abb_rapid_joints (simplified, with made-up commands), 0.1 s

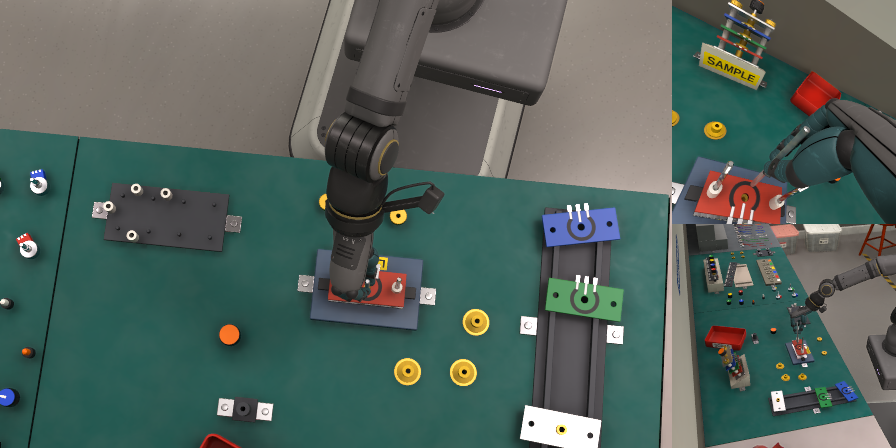R joints -21 5 -24 113 21 26 -3, 520 24 120, 5 25 -97, 98 -18 0, 0, tips 13 32 105, 14 46 106, 5 37 56. Torso joints 430. Base. Camera 703 50 1344, -20 -6 -98, -27 96 -1
MoveAbsJ [-20.8,4.5,-24.3,112.9,21.0,25.5,-3.3], v10, fine, tool0;
g_MoveTo 0.0;
Set_thumb [12.8,32.0,104.7];
Set_index [13.6,45.8,105.9];
Set_middle [5.3,36.7,56.2];
Set_torso [429.9];
Set_base [0.0,0.0,0.0];

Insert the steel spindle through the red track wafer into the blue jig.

MoveAbsJ [-20.5,3.7,-24.1,115.5,22.0,23.7,-4.8], v150, fine, tool0;
Set_thumb [13.5,38.5,102.9];
Set_index [14.7,39.1,103.7];
Set_middle [5.3,36.7,56.1];
